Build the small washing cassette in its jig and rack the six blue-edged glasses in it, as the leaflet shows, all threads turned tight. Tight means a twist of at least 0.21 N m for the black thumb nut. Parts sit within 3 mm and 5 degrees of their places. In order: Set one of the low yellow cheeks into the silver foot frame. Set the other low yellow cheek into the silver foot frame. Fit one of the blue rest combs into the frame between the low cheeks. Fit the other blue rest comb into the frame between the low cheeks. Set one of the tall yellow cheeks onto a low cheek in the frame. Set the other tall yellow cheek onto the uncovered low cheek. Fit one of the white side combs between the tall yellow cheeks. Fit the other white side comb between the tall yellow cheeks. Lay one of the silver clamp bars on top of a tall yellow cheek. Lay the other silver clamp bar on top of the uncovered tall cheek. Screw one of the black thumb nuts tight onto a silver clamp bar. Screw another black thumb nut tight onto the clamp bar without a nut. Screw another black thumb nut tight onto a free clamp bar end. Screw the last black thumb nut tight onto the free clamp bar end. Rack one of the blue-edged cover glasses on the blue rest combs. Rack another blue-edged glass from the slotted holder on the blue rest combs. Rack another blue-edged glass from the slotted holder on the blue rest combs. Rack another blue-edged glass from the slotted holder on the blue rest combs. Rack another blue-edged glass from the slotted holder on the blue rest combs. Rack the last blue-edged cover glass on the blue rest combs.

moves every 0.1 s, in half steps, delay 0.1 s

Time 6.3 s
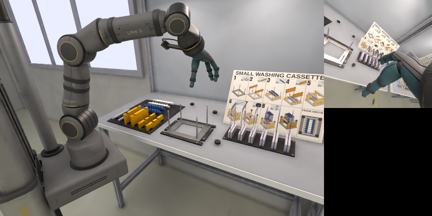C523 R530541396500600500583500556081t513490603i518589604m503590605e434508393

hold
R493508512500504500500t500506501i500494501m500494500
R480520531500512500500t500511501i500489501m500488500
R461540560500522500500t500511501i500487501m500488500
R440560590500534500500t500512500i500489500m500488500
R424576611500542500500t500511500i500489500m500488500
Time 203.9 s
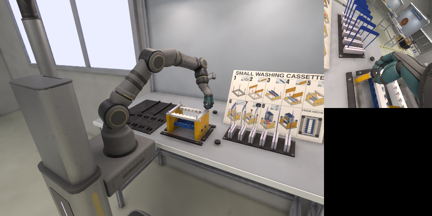C523 R550593462500600500510500400015t501526604i521551603m504555603e486527438

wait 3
R496498500500516500500
R496498498500528500500
R498498499500530500500e518522503
hold
hold
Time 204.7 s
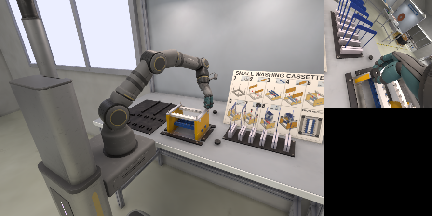C523 R550593462500600499500499400015t501526604i521551603m504555603e488530439

R496498500
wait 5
Rt508516497i498494498m500491497
Rt499500500i500499500m500499500
Rt500499500i500501500m500501500
Rt501499500i500502500m500501500
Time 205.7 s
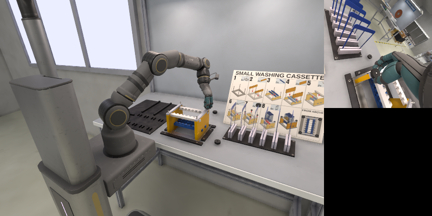C523 R550593461500600499496499400017t500525604i521551604m505556603e489531439

Rt501499500i500502500m500502500
Rt501498500i500502500m500502500
Rt505489500i499510501m500510501
Rt508486500i497518501m499514501
Rt509489500i497517500m499511501
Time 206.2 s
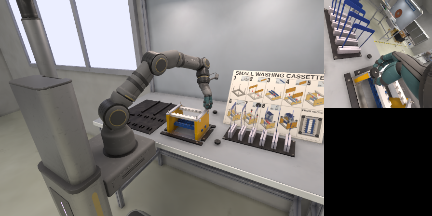C523 R549593462500600499495499400026t502521604i522557604m505561604e489530439

Ri497507500m499505501
Rt504499500i498498500m499500500
Rm500497500
Rt502500500m500497500
hold
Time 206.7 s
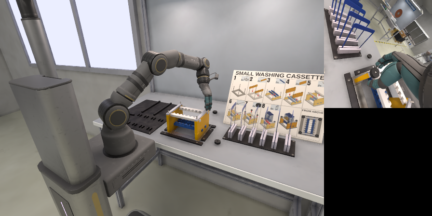C523 R549593462500600500495500400047t511510604i518569605m503570605e489530439

R502488501500496500500t501500500
R505466504500492500500
R509452515500476500500
R514452528500458500500
R518468538500438500500
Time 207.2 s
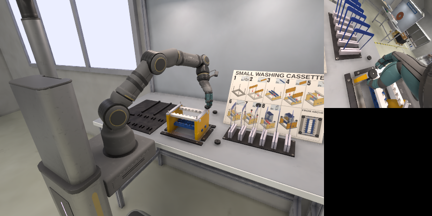C523 R550589463500600500502500400045t513510604i518568605m504568605e488530439

R522486544500428500500
R523504547500422500500
R523516549500420500500
R523522549500418500500
R524524550500418500500
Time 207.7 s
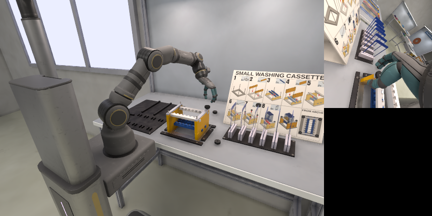C523 R554587471500600499548500412045t513510604i518568605m504568605e485526439

R524526550503418499500e495486481
R524526550503418499500e501488478
R525526548503418499500
R524526550500418500500
R524526550500418500500
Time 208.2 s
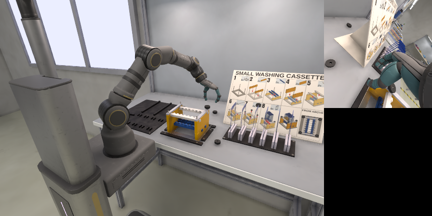C523 R559592480500600500587500450045t513510604i518568605m504568605e484524436

R523528549500418500500
R523526547500418500500
R523528547502420501500
R525526548502420501500
R524526550503420499500
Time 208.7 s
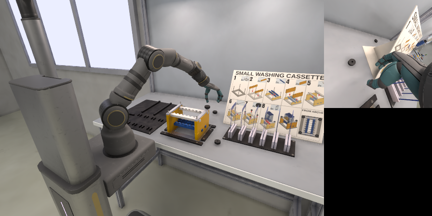C523 R563598490499600499600501502045t513510604i518568605m504568605e486525433

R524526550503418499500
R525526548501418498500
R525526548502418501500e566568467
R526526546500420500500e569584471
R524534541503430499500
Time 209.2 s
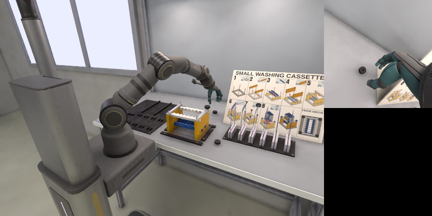C523 R568603500499600499585501553045t513510604i518568605m504568605e495532429

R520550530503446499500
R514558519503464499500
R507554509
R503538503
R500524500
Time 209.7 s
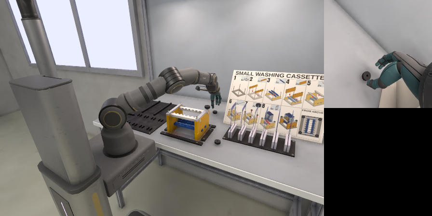C523 R571612505500600500565500576045t513510604i518568605m504568605e505547426

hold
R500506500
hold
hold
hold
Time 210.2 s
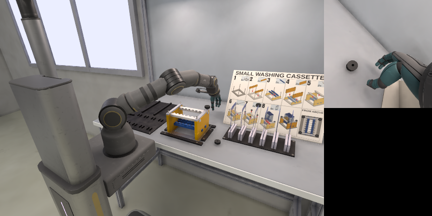C523 R571614505500600500564500577045t513510604i518568605m504568605e505548426

hold
R480498511
R460494522
R438492532
R430492537
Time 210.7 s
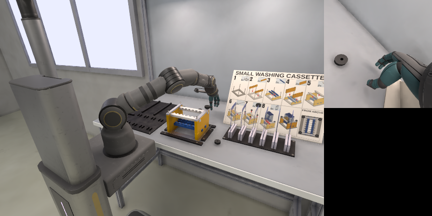C523 R568614506500600500564500577045t513510604i518568605m504568605e505547427

R442498529
R461504520
R481506509
R491504505
hold
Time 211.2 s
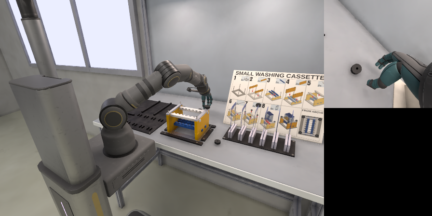C523 R559614511500600500564500576045t513510604i518568605m504568605e501541429

hold
hold
R484498506
R470496515
R453492523
R447492527
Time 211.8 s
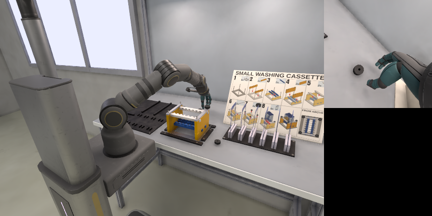C523 R557614512500600500564500576045t513510604i518568605m504568605e500540430

R456496522
R472504514e492492508
R486506507
R495506502
hold
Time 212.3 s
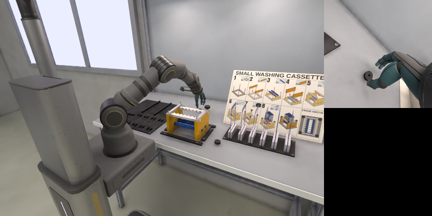C523 R550614516500600500564500577045t513510604i518568605m504568605e497537432

hold
hold
R501518498
R501536498
R501546498
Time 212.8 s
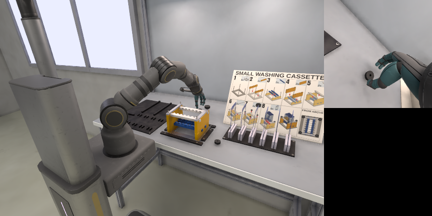C523 R549616516500600500564500576045t513510604i518568605m504568605e497537432

R501542498
R500528500
hold
hold
hold
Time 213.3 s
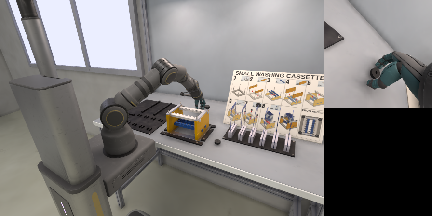C523 R549622516500600500564500577045t513510604i518568605m504568605e498539434

hold
Rt501507500i500494500m500494500
Rt502517500i500488500m500488500
Ri500489500m500489500
Rm500493500
Rt500506500i500497500m500496500
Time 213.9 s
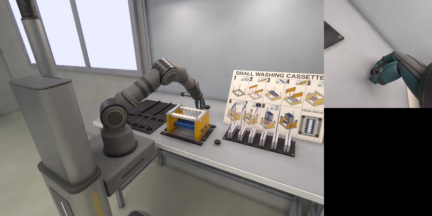C523 R549622516500600500564500577022t514523605i518558605m504558605e498539434

Rt500509500i499495500m500495500
Rt500512498i499493499m500493499
Rt500515496i499492498m500492498
Ri500491498m500491497
Rt499513496i500490497m500490496
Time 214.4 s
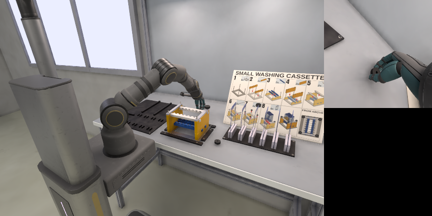C523 R549622516500600500564500577019t515525606i517557606m503557606e498539434

Rt498512496i500489496m501490494
hold
hold
hold
R502474501
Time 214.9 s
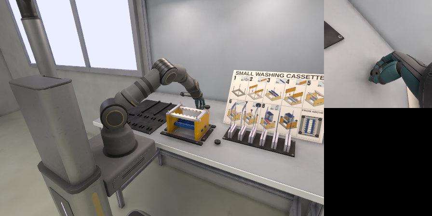C523 R549622516500600500564500577019t513522606i518553604m504554604e498539434

R502450501
R502436501
R500442500
R498462499
hold
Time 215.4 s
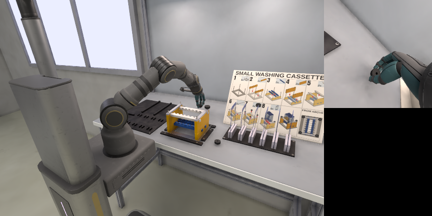C523 R550614516500600500564500577019t512521606i518553604m504554603e497537433

hold
R500496500
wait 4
R500496500
R500482500e503486499
R500462500e502468496
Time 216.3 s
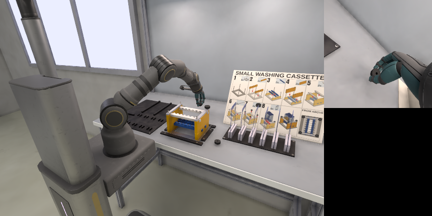C523 R550612516500600500564500577019t512521606i518553604m504554603e497536432

R500444500e502452496
R501436498e501444498
R500438500e500442500
R500450500e501446503
R500468500e503462503
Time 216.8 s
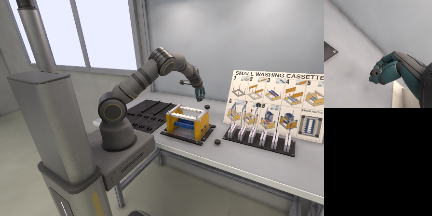C523 R550603516500600500564500576019t512521606i518553604m504554603e497527431

hold
hold
hold
hold
B499501500
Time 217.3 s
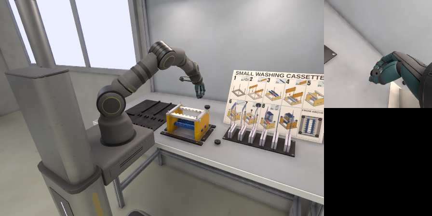C523 R549599516500600500564500577019t512521606i518553604m504554603e497523432

B491506500
B478515501
B466523501
R493494497 B460527501
B462525500
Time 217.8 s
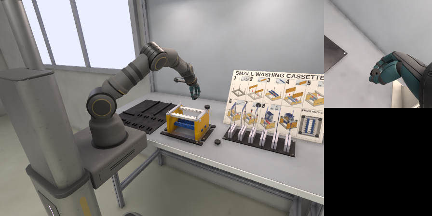C523 R539599512500600500564500577019t512521606i518553604m504554603e489523428

B471519500
B486509500
hold
hold
hold
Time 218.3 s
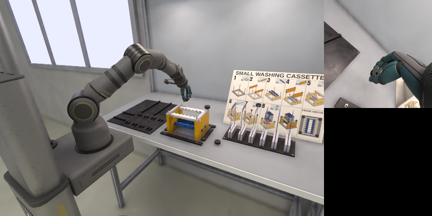C523 R528599507500600500564500577019t512521606i518553604m504554603e475523423

hold
hold
hold
R497474497500496500500
R494450489500490500500
R483434469500470500500
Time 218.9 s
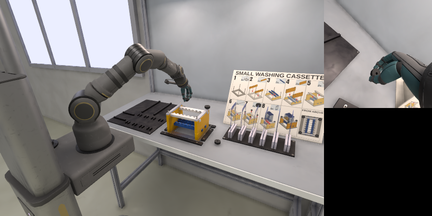C523 R528598507500600500564500577019t512521606i518553604m504554603e476523423

R472434444500450500500
R459450428500432500500
R455466418500422500500
R451480416500418500500
R452486414502416501500e530554389
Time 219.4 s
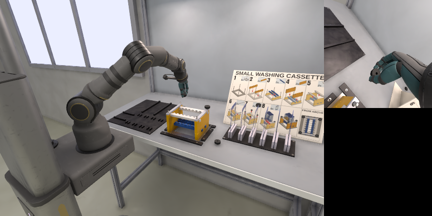C523 R522588498500600500538500593019t512521606i518553604m504554603e478520407

R450490413502416501500e525558402
R450492413502414501500e521562415
R450494413500414500500e515558430
R450496413499414502500
R450496413499416502500
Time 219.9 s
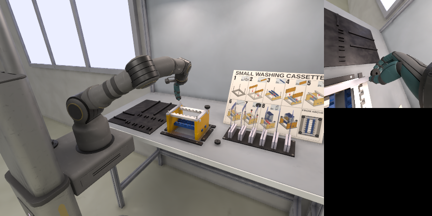C523 R513586482501600500484500599019t512521606i518553604m504554603e482530389

R450496413499416502500
R452496414499416502500
R453496417499418502500
R456498425499426502500
R462502436499438502500
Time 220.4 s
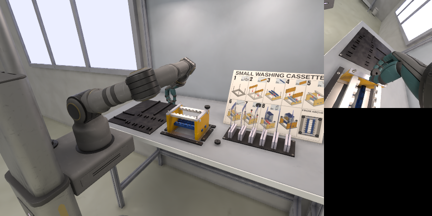C523 R503585465501600500435500576019t512521606i518553604m504554603e482536381

R475512457499458502500
R487520475
R493520491
R497516497497496501500
hold
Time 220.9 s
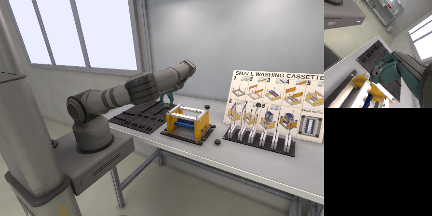C523 R498588457500600500416500555019t512521606i518553604m504554603e482539378

hold
hold
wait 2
R501504503
R501506503
R499508502
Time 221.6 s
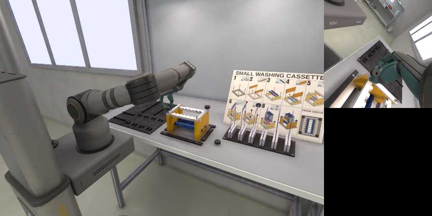C523 R498589457500600500416500554019t512521606i518553604m504554603e482539378

R499508502
R498506499
R501504498
hold
R504504500
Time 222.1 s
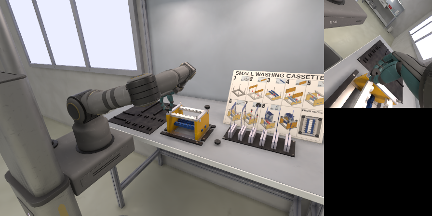C523 R498590457500600500416500554019t512521606i518552604m504554603e482539378

R504502502
R502502505
R498502504
Re501506498
R498502499
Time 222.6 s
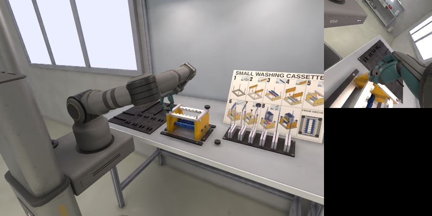C523 R499591457500600500416500554019t512521606i518552604m504554603e483540379

R500502500
R500502500
hold
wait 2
R500504500
R500508500
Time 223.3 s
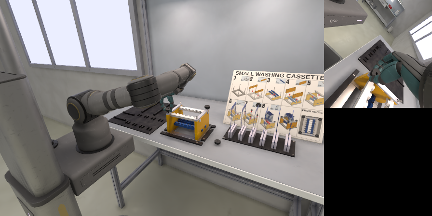C523 R498591457500600500416500554019t512521606i518552604m504554603e483540378

R500512500
R500510500501506498500
R501508503501542498500t499508499i500505502m500502503
R500504504501586498500t500513497i499508503m500504504
R499504506500622500500t501518495i499509503e438450421
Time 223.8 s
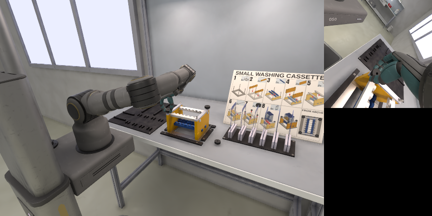C523 R498593457500600500418500557020t512522606i518553604m504555604e482540377

R498502506502632501500t502521493i498507501m499501502
R495502507503602503500t504523491i500500499m499497499
Rt505523491i501495499m499495498
hold
Rt502501501i501490498
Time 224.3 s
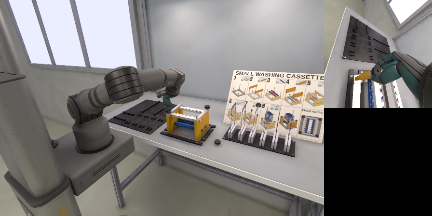C523 R499593456500600500474500597020t510527604i517561606m502558607e471530366

Rt503501501i500488497
Rt504503500i500488496
R496500505500500500500i500492498
Rt501504499i500499500m500501500
Rt500502500i500503501m500502501
Rt500501499i500504500m500503500
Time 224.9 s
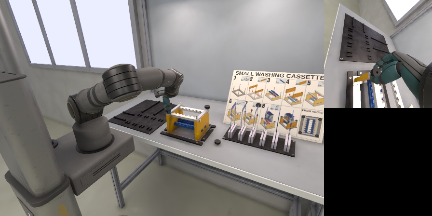C523 R499593457500600500478500598022t510522606i519555606m502556606e471530366

R497500501t500500499i500504500m500503500
R500498500t501499499i500504500m500504500
R503496499t502495500i500506500m500506500
R504494500t503490499i499509499m500509499
Rt503490500i499508500m501508499
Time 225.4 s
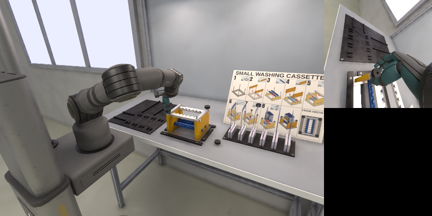C523 R498593457500600500478500597030t509519605i519561606m502561607e470530365

Rt502494500i499504500m501505499
Ri500501500
Rt501500500
R500500500
Rm500499500
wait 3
R498500504
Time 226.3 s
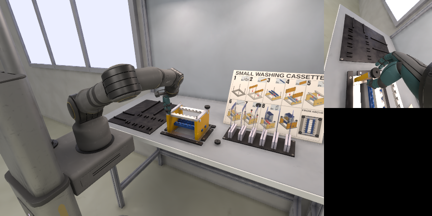C523 R499592457500600500478500597045t512511605i518568605m503568605e470530365

R490498519
R479496534
R476496542
R477498538
R487500536
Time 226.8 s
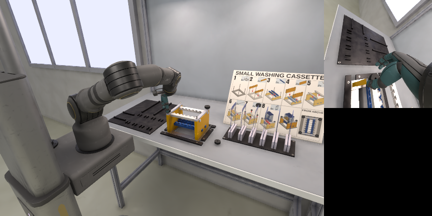C523 R496592461500600500478500597049t513507605i518568605m503568605e471528368

R496500535t500506500
R508500532t498509500
R519500528t496511500
R529500519t492512499
R535502509t491512499
